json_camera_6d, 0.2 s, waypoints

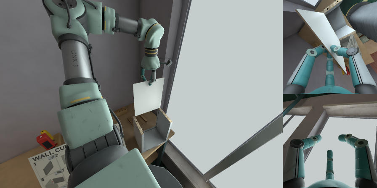R 480 609 274, 66 66 37, 7 -54 84, 50, tips 0 -33 147, 29 17 147, -28 16 147. L 45 -65 532, 0 79 61, 39 56 -73, 0, tips 0 10 145, 4 -3 145, -5 -2 145. Base. Head 57 36. Camera 1548, 0 -81 -59
{"right": {"position": [0.480, 0.609, 0.274], "rotation": [-0.748, 0.525, 0.406, 0.074, -0.542, 0.837], "gripper": 0.050, "thumb": [0.000, -0.033, 0.147], "index": [0.029, 0.017, 0.147], "middle": [-0.028, 0.016, 0.147]}, "left": {"position": [0.045, -0.065, 0.532], "rotation": [0.919, -0.239, 0.315, 0.395, 0.559, -0.730], "gripper": 0.000, "thumb": [0.000, 0.010, 0.145], "index": [0.004, -0.003, 0.145], "middle": [-0.005, -0.002, 0.145]}, "base": [0.000, 0.000, 0.000], "head": [0.994, 0.626]}

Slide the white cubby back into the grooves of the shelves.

{"right": {"position": [0.479, 0.608, 0.274], "rotation": [-0.748, 0.525, 0.406, 0.074, -0.542, 0.837], "gripper": 0.050, "thumb": [0.000, -0.033, 0.147], "index": [0.030, 0.017, 0.147], "middle": [-0.029, 0.017, 0.147]}, "left": {"position": [0.046, -0.050, 0.544], "rotation": [0.926, -0.233, 0.299, 0.378, 0.590, -0.714], "gripper": 0.059, "thumb": [0.000, -0.029, 0.111], "index": [-0.037, 0.021, 0.089], "middle": [0.036, 0.021, 0.088]}, "base": [0.000, 0.000, -0.001], "head": [0.975, 0.626]}
